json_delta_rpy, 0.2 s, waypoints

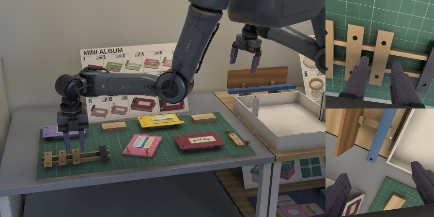R 278 -262 192, 18 0 -98, -98 0 -18, 94. L 395 501 54, 0 0 -100, -54 -84 0, 35. Base. Camera -705 1205 702, 65 -66 -37, -71 -70 -1

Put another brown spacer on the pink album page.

{"right": {"position": {"x": -0.1, "y": -0.1, "z": 0.0}}, "left": {"position": {"x": 0.0, "y": 0.0, "z": -1.0}, "rotation": {"roll": 0.1, "pitch": -0.1, "yaw": -0.1}}, "base": {"forward": -0.1, "left": 0.0, "turn_left": 0.0}}
